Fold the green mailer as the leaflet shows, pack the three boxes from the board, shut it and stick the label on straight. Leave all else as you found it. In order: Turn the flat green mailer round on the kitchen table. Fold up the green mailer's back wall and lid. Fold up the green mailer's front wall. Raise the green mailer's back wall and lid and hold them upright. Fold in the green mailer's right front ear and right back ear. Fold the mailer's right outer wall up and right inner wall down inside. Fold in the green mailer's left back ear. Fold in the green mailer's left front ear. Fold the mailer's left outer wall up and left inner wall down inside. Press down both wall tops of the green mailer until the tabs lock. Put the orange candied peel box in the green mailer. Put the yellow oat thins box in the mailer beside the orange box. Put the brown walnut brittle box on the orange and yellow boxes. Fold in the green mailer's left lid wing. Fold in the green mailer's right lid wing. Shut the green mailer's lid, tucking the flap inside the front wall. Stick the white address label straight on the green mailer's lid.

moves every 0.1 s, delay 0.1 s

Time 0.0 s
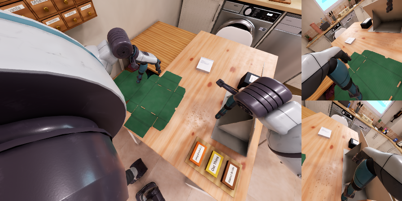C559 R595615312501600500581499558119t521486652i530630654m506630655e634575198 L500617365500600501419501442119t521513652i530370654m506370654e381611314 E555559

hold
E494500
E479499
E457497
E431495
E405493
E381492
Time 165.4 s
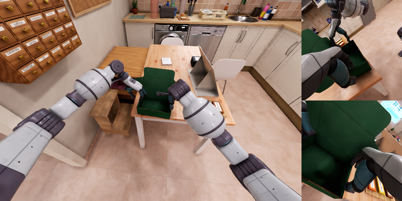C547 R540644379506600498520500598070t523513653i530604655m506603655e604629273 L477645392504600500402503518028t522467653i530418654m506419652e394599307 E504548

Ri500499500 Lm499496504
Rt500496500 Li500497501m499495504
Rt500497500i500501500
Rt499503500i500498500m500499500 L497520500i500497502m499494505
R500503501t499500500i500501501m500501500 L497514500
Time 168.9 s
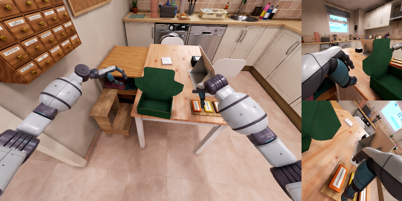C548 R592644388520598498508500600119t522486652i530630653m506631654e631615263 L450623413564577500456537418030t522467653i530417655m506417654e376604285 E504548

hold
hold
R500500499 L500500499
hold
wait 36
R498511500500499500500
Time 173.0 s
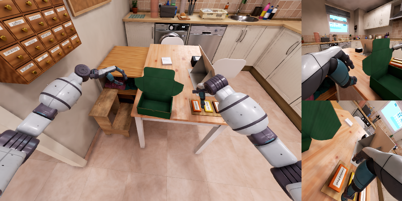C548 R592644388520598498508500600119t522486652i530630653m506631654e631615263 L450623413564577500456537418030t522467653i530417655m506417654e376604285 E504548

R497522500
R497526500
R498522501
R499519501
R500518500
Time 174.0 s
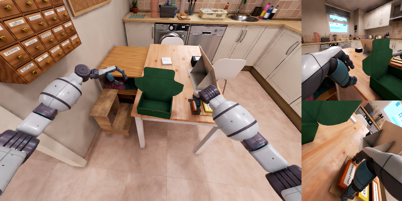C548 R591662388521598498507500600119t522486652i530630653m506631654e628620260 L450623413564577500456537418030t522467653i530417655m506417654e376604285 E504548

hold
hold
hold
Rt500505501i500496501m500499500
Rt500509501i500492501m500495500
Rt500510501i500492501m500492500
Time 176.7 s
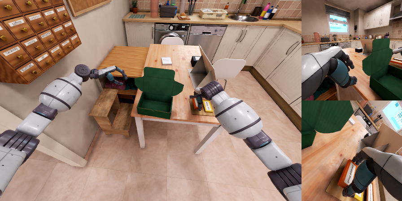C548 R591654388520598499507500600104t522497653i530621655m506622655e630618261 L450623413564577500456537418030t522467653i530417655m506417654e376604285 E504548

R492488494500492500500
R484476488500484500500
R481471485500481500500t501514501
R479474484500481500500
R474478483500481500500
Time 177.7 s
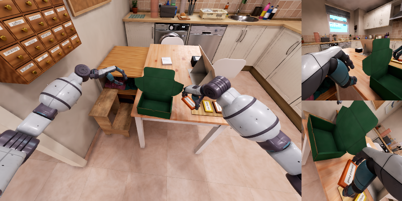C548 R565635373518598511449500586104t522498653i530622655m506622655e639610259 L450623413564577500456537418030t522467653i530417655m506417654e376604285 E504548

R462491487500481501500
R459495492499481501500
R457498497499481500500
R456500500500481500500
R456501501500481501500
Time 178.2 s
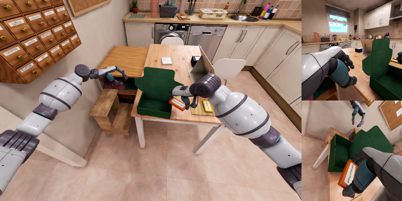C548 R543633369514598517422500562104t522498653i530622655m506622655e633610267 L450623413564577500456537418030t522467653i530417655m506417654e376604285 E504548

R456501501499481501500
R457502502499482501500
R458503503500483501500
R461508505500484501500
R466514507500486500500
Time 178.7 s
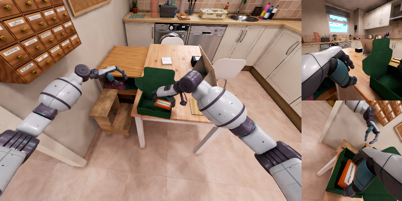C548 R520635370507598519406500533104t522498653i530622655m506622655e621612280 L450623413564577500456537418030t522467653i530417655m506417654e376604285 E504548

R473520510500489500500
R480526511500492501500
R488529509500495501500
R495530507501497500500
R499529506
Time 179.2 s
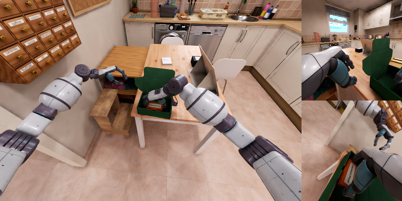C548 R510649375504598520402500519104t522498653i530622655m506622655e612615284 L450623413564577500456537418030t522467653i530417655m506417654e376604285 E504548

R500527504
R501523503
R501517502
R501514501
R500511500
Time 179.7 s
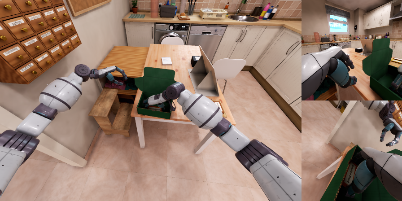C548 R510661377504598521402500519104t522498653i530622655m506622655e610618282 L450623413564577500456537418030t522467653i530417655m506417654e375604285 E504548

R500506499
hold
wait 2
Rt501510501i499493501m501498500
Rt500503500i500498500m500499500
Rt500499500i500501500m500501500
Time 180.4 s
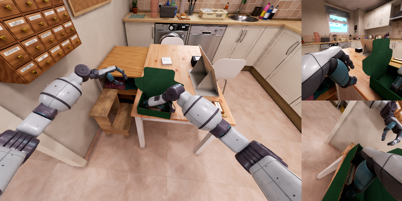C548 R510662377504598521402500519105t522497653i530623654m506622654e610619281 L450623413564577500456537418030t522467653i530417655m506417654e376604285 E504548

hold
Ri500501500m500501500
R500501501t500500501m500501500
Rt500498500i500502500m500503500
Rt501494500i500502500m500507500
R500500500t500489498i500503500m500508500
Rt500492499i500504499m500505500
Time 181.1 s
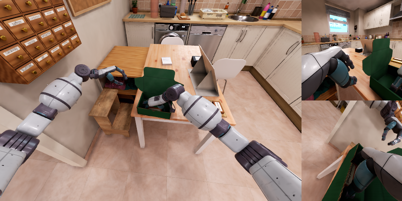C548 R510662377504598521402500519118t522489652i530627654m506629654e609619281 L450623413564577500456537418030t522467653i530417655m506417654e375604285 E504548

Rt500497499
Rt500501500
hold
R500499500
R500496500
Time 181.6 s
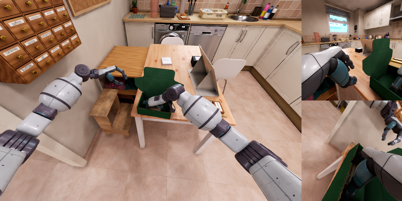C548 R510662377504598521402500519119t522486652i530627655m506631654e609619281 L450623413564577500456537418030t522467653i530417655m506417654e375604285 E504548

R500488498e505494503
R499479497
R500469496
R501462494499501500500 L500500500
R505459491499502500500
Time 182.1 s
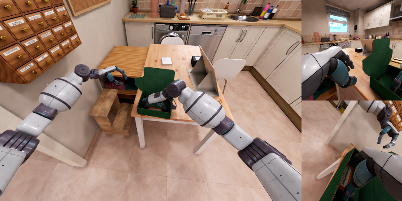C548 R511649375504598521402500520119t522486652i530627655m506631654e612615284 L450623413564577500456537418030t522467653i530417655m506417654e376604285 E504548

R510461488500504500500
R518467488500508500500
R526473489499511500500
R533484490499514500500
R538492494500516500500
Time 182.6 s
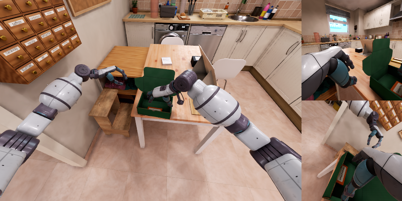C548 R522633369508598520407500536119t522486652i530627655m506631654e623610279 L450623413564577500456537418030t522467653i530417655m506417654e376604285 E504548

R540498495500517500500
R542498496500518500500
R542499496499518500500
R542499497500518500500
R542500498500518499500
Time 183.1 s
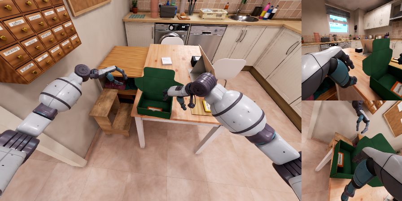C548 R545631367513598516424499565119t522486652i530627655m506631654e635609266 L450623413564577500456537418030t522467653i530417655m506417654e375604285 E504548

R543501499500518499500
R544501504500518500500
R547503509500518500500
R549505513500517499500
R550505516500517499500
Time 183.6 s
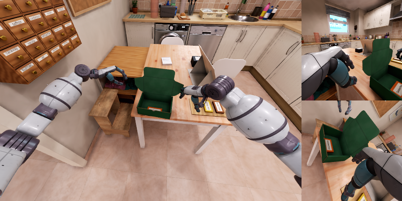C548 R567632369517598511447500585119t522486652i530627655m506631654e642607257 L450623413564577500456537418030t522467653i530417655m506417654e376604285 E504548

R550506517500518499500
R550506517500518499500
R549506517500518499500
R548507517500518499500
R542513517500517499500
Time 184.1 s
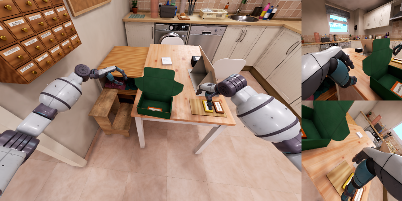C548 R597636379520598503482500598119t522486652i530627654m506631654e645605253 L450623413564577500456537418030t522467653i530417655m506417654e375604285 E504548

R535518518501516499500e495504504
R527523518501516499500
R521524516500514499500
R511516510500508499500
R503505504501503499500
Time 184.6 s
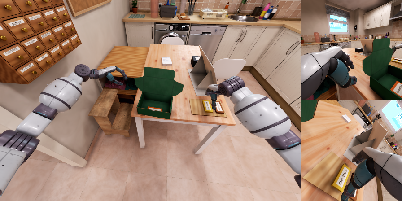C548 R611646387520598498508501600119t522486652i530627654m506631654e641609256 L450623413564577500456537418030t522467653i530417655m506417654e375604285 E504548

R499500500
hold
hold
hold
R502510501
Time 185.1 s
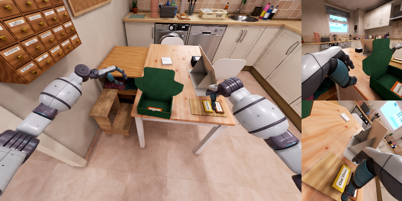C548 R611646387521598499508500600119t522486652i530627654m506631654e641609256 L450623413564577500456537418030t522467653i530417655m506417654e376604285 E504548

R503519501
R503522501
R502520501500501500500
R500517500
R500515500
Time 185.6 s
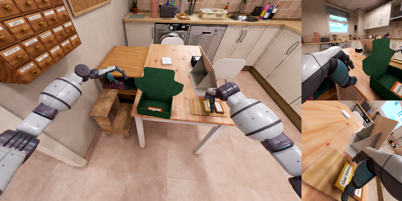C548 R612657387521598498509500600119t522486652i530627654m506631654e639612254 L450623413564577500456537418030t522467653i530417655m506417654e375604285 E504548

R501513500
R500513500
R500508500
R500503500
hold
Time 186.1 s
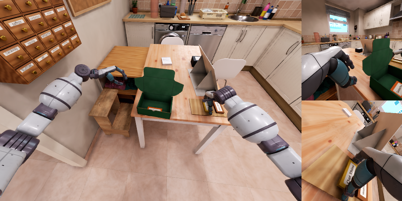C548 R613662387521598498509500600119t522486652i530627654m506631654e638614254 L450623413564577500456537418030t522467653i530417655m506417654e376604285 E504548

hold
Rt500507502i500497500m500496500
Rt500511502i500494500m500493500
Rt500513501i500492500m500490500
Rt500502501i500497500m500489500
Rt500499501i500502500m500501500
Rt500504502i500499501m500501500
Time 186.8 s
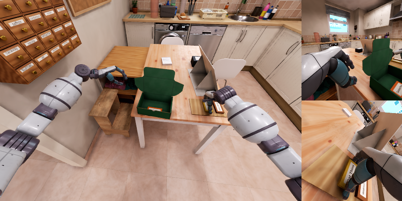C548 R613662387521598498509500600108t522493653i530622655m506621654e638614254 L450623413564577500456537418030t522467653i530417655m506417654e376604285 E504548

Rt500510502i500496501m500500501
Rt500510502i500494501m500497500
Rt500510501i500492501m500495500
hold
Rt500509501
Rt500510501i500493501m500496500
